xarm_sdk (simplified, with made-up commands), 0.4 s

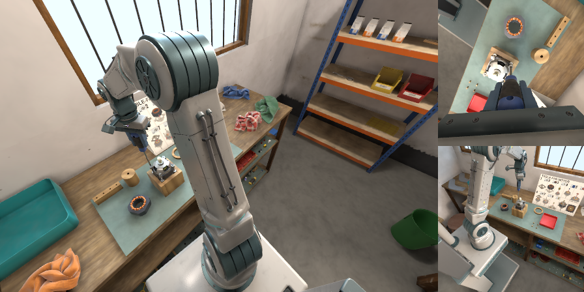R 540 32 294, 0 0 -100, 75 67 0, 31. Base. Camera -15 100 781, 53 -43 -73, -63 -77 0
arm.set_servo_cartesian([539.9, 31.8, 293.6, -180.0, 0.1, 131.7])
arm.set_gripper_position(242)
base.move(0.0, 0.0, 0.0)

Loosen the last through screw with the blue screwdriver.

arm.set_servo_cartesian([539.9, 31.1, 291.6, -179.8, 0.1, 181.2])
arm.set_gripper_position(1)
base.move(0.1, 0.0, 0.0)
